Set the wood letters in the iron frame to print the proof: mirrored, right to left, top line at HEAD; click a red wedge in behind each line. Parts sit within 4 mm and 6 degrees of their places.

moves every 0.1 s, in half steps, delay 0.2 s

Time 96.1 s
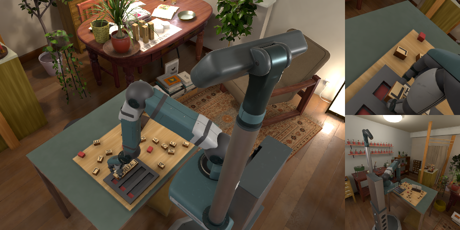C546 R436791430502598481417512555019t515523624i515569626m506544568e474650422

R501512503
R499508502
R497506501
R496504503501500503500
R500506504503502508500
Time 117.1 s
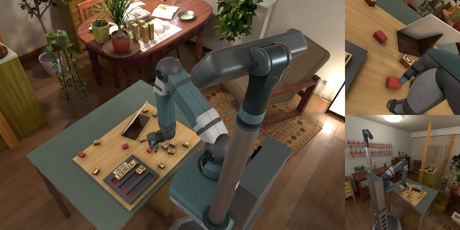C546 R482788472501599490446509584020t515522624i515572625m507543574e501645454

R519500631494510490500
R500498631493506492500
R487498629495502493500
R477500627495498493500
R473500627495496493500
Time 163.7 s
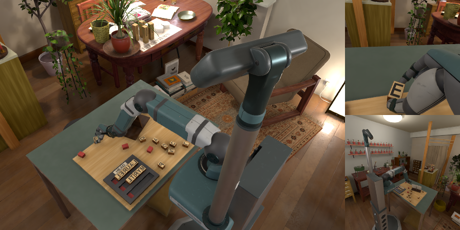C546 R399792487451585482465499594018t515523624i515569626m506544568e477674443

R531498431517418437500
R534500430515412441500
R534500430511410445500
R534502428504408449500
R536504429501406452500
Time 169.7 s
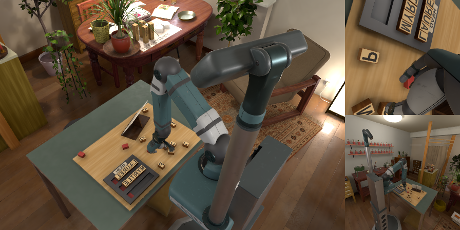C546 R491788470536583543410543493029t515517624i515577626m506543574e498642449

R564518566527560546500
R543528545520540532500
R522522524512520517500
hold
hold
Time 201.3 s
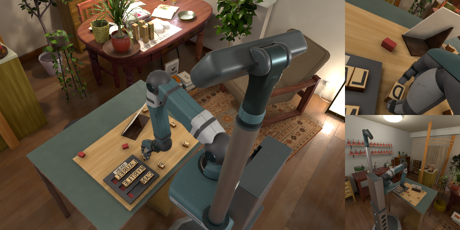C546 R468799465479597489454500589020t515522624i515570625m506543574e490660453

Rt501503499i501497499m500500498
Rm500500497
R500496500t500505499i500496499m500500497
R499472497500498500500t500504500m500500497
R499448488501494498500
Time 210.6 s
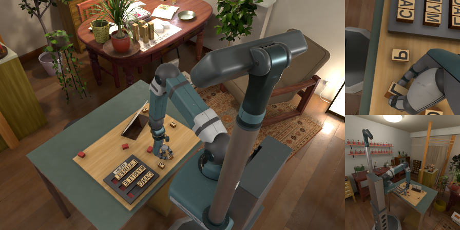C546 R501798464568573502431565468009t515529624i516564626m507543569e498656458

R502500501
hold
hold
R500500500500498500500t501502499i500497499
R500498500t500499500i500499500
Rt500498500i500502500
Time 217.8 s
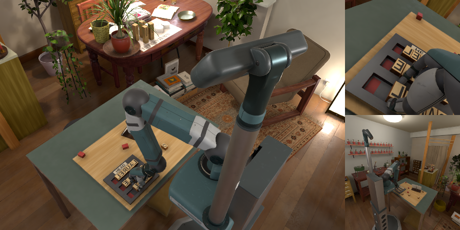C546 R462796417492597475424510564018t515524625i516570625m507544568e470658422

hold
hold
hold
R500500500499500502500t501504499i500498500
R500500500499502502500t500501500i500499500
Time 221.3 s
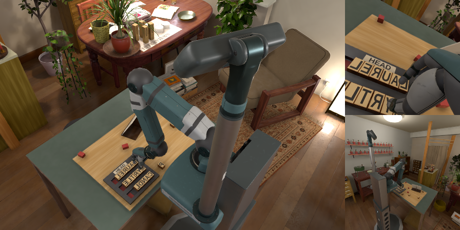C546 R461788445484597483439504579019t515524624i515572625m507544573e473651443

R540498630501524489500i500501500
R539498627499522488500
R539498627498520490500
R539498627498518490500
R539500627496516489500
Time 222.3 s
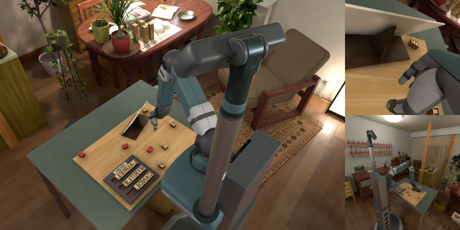C546 R480788512496598482472516595020t515522624i515572625m507543575e505648469

R528500626495502491500
R508500623494496493500
R480500621494492493500
R438500597494484493500
R407504569494478493500
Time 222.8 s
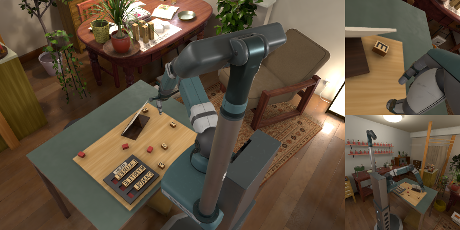C546 R485788545503597476475524594020t515522624i515572625m507543575e512660478

R413512543498480495500
R440520524499486497500
R468514511
R488506503502498501500
hold
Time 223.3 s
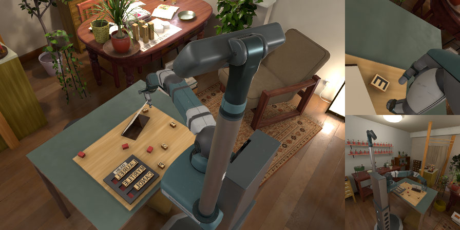C546 R468792559512595472462530588020t515522624i515572625m507543575e506685480

hold
R491514496500498500500
R482530491500496500500t500505500i500496500
R478538490500496500500
R480532491i500496500
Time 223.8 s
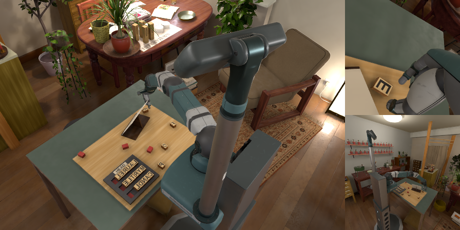C546 R466794558512596473461530587020t515522624i515572625m507543575e505688480

R489520495502498501500t500504500i500496500
Rt500504500i500496500
R499502497500500500500t500504500i500496500
Rt500501500i500499500
R500500500t500503499i500497499m500500498
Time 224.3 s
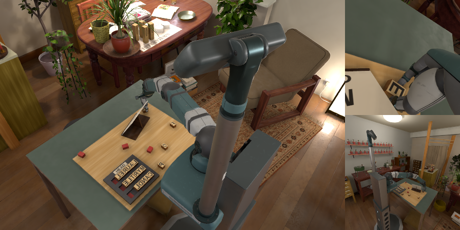C546 R462799557512596474459529587011t515528624i515566625m507543575e503695478

Rm500500497
R502498501t500504499i500495499m500500497
R505488503m500500497
R512474508500502500500m500500497
R524462514500504500500
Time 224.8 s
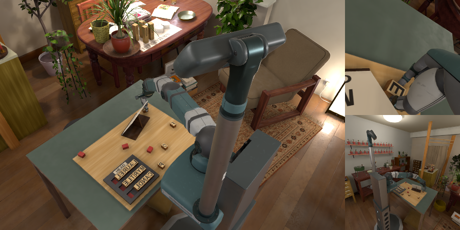C546 R463799557512596474460529587010t515529624i515565625m507543572e503695478

R533458518500506500500
R533460518500506500500
R526468515500506500500
R515482510
hold
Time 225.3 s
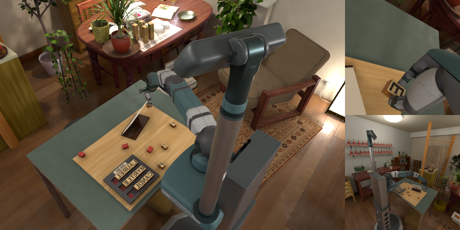C546 R469790560511596473463529588010t515529624i515564625m507543569e506686480

R502500501
hold
B499500500
B491500500
B479500500
B471500500
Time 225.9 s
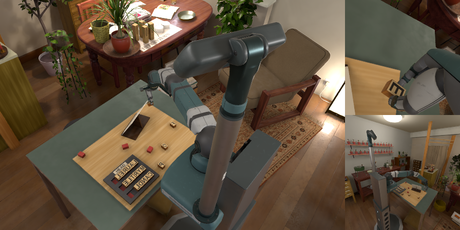C546 R471788561511596473464529589010t515529624i515564625m507543569e507684480

B476500500
hold
hold
hold
hold
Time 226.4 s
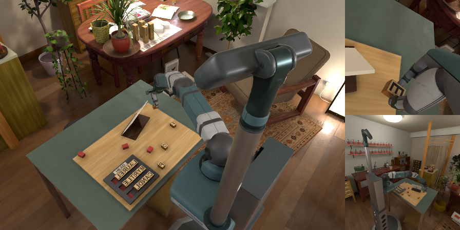C546 R479787554511596474464528589010t515529624i515564625m507543569e515684474

hold
hold
hold
hold
hold
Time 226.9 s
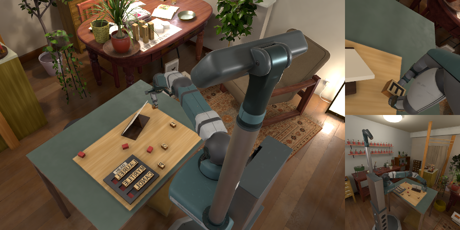C546 R478788555511596473464529589010t515529624i515564625m507543569e515684474

R497500474492526507500
R494502446482554514500
R494500420476578517500
R493500404472594518500
R491502394470602517500
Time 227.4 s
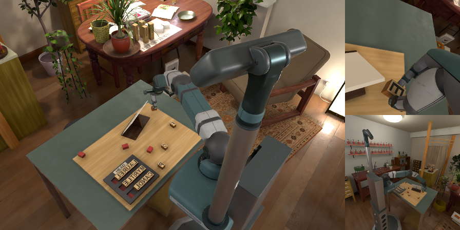C546 R477788549500594466480533592010t515529624i515564625m507543569e514679473

R489502388470604512500
R489500384472606509500
R486502380472604502500
R484506384475598497500
R484510393478588494500
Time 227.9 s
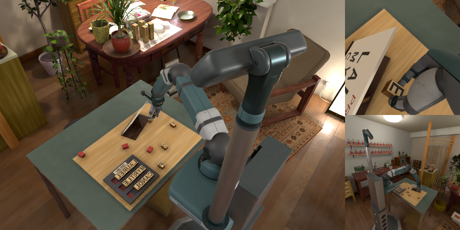C546 R473788521453582467552556565010t515529624i515564625m507543569e510661467

R490524424486560493500
R494538457492532494500
R496544485496514498500
R499542497
R500526500
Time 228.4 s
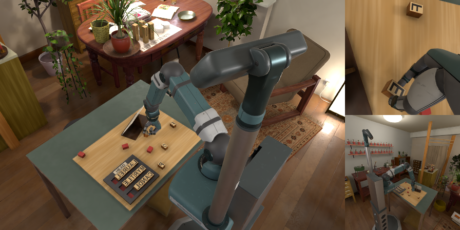C546 R469793499441580490580559511010t515529624i515564625m507543569e502657461

hold
R500500500
hold
Ri501498499m500500499
Rt500501500i500499500
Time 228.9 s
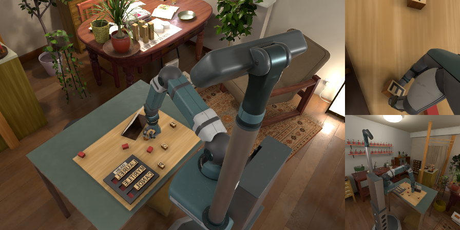C546 R469799498441580491580559509010t515529624i515564625m507543569e501661462

Rt500499500i500501500m500500501
R500498500t500497500i500503500m500500501
R500496500t500495500i500504500
R500496500t500496500
R500492500i500503500m500500502
R500470500502496501500
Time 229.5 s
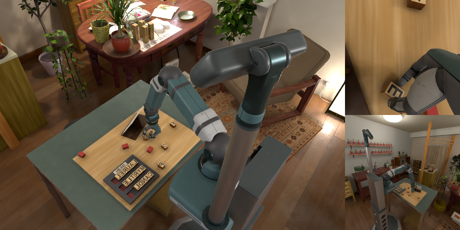C546 R469798498441580491580559509015t515525624i515568625m507543569e501661462

R500448500505488504500t501495500i500506500m499500502
R503452504517460510500t501493500i500507500m499500503
R504470506533430515500
R504486506543416512500t500496500m500500502
R502494505548412505500
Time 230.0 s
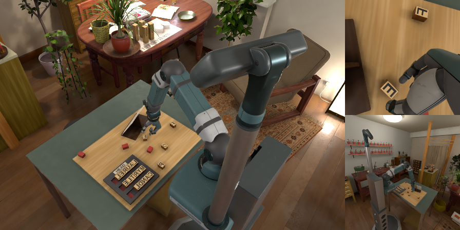C546 R469789499440578486573562530025t515519624i515575625m506543573e503653460

R499498502553412501500
R497498501556416493500
R498500499559420488500
R499504497559426484500
R497514496547444485500
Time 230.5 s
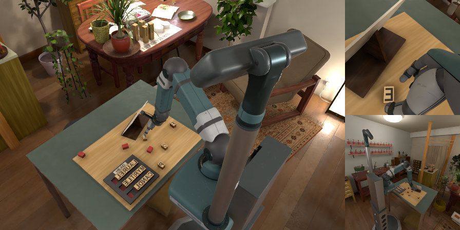C546 R470788500454587480519531593028t515517624i515577625m506543574e505650460

R496522498534464489500
R497520496518482495500
R498508499505494498500
R500500500
hold
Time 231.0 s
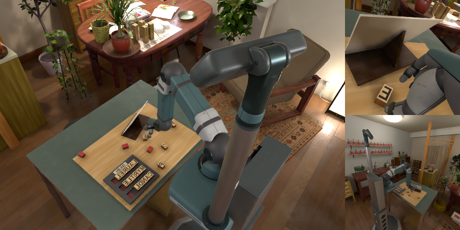C546 R470792499468595495484500599028t515517624i515577625m506543574e503656462

R498502499
R489514499
R482526500500498500500t500506500i500496500
R480530500500498500500
R483526499500498500500i500496500
R490516498t500504500i500496500
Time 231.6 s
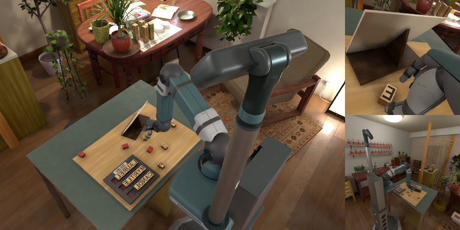C546 R468795499468595494483500599027t515518624i515576625m506543574e502659462

Rt500504500i500496500
Ri500496500
R500500500t499500500i500499500
R500500500500500500500t500503499i500497499m500500499
Rm500500497
R500496500t500504499i500496499
R500470496500498500500m500500497
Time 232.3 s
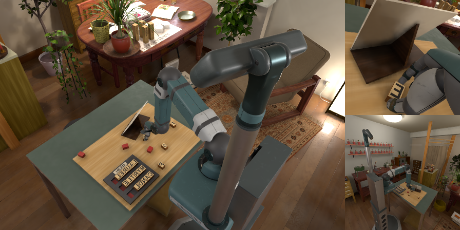C546 R466798499468595494482500598018t515524624i515571625m506543574e500663463

R498446486501496498500m500500497
R495448451499492497500
R490466413497486496500
R487484388497482496500
R484494375495478496500
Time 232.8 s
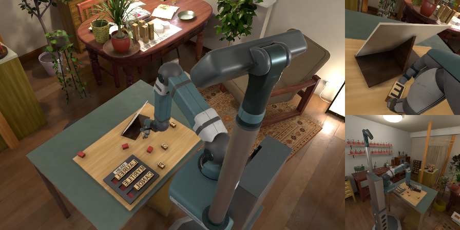C546 R466790495469595493478501598018t515524624i515571625m506543569e500654459

R483498372495476496500
R484500371495474496500
R482502370495472496500
R480502369495470496500
R481500367495468496500
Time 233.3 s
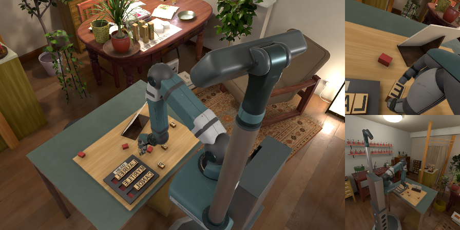C546 R463788463475595484459505591018t515524624i515571625m506543569e490649447

R481500367495466496500
R481500367497464496500
R481504372497464496500
R486510394497470496500
R490516424497478496500
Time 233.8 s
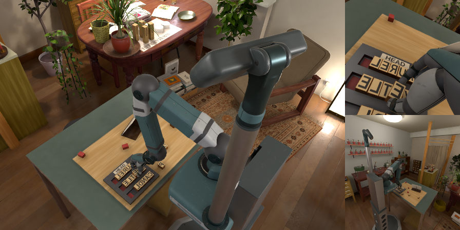C546 R460788429485596475434509575018t515524624i515571625m506543569e477649428

R493512459498488499500
hold
R498500495
hold
hold
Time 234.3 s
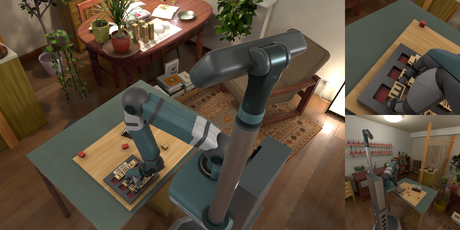C546 R458791412492596472423512562018t515524624i515571625m506543569e472651416

hold
R500508500501498498500
R503518499
R504520502
R503518504
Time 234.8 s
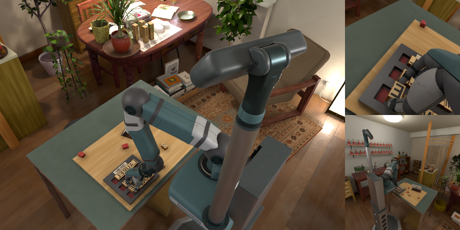C546 R458791412492596472422512562018t515524624i515571625m506543569e471651416

R501512503
R500508500
R497506501
R496504505
R500506504501502507500
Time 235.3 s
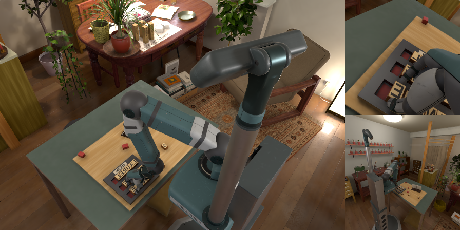C546 R458795412493596472422512562018t515524624i515571625m506543569e470656417

R505510503505502513500
R508510502506500516500
R509508500506500516500
R507504499504502511500
R504502500500502504500
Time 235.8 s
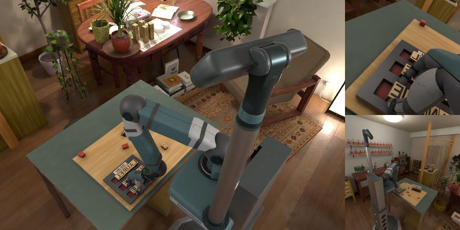C546 R459797413485596475422505562018t515524624i515570625m506543569e468661418

hold
hold
Rt500502500i500499500
R500500500501498498500t500501500i500500501
Rt500498500i500502500
R498494499
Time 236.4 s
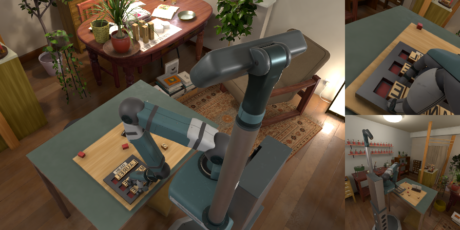C546 R459798413480595476422500563018t515524624i515570625m506543569e467665418

R495472502t500498500
R487452509502500501500
R461454530504500500500t500496500i500504500m500500503
R432468550506498496500t500496500m500500504
R411484562507498494500m500500504
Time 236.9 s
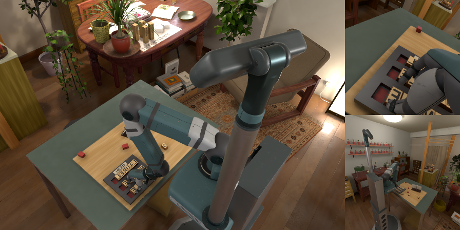C546 R458792413481595476422500562021t515522624i515572625m506543569e469658418

R403494569507496494500t500498500m500500503
R401498573509496495500
R401498573509494495500
R401498573510494494500
R401498573509494495500i500501500
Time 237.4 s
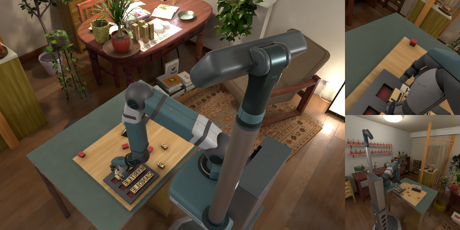C546 R435788429486597483420499560027t515518624i515576625m506543574e474650422

R401498573509494495500
R401498573509492495500
R401498573509492495500
R401500573509492495500
R402502571509490495500
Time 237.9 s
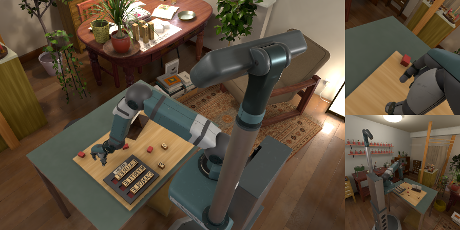C546 R409788449492599489417499555028t515517624i515577625m506543574e473657427

R408504567509492495500
R429516552506494496500
R455524534504496500500
R479518517
hold
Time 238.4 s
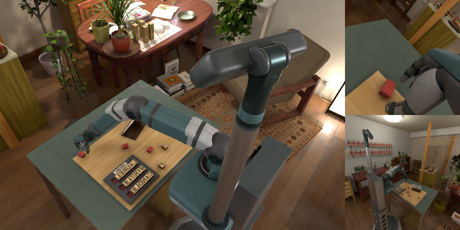C546 R385790466499600495413501548028t515517624i515577625m506543574e470675431

R500500500
R501500498500500500500
hold
R500500500
R500502500
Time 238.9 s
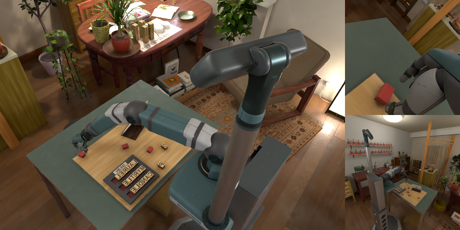C546 R382792468498600496412500548028t515517624i515577625m506543574e469680431

R497516496500498500500
R494528493503496499500t500505500i500496500
R493534492503496499500
R494528495i500496500
R497518496500498500500t500504500i500496500
Ri500496500
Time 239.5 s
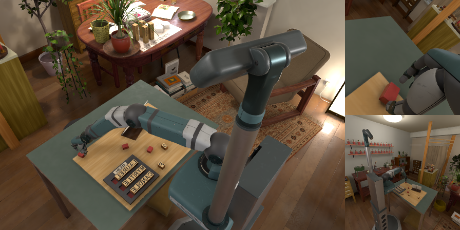C546 R381797467499600497411500546023t515520624i515574625m506543574e469686431

Rt500504500
Rt500499500i500499500
Rt500503500i500497500m500500499
Rt500503499m500500497
R500500500497504501500t500504499
R503500504487524509500t500504499i500496499m500500497
R504502506474544518500m500500497
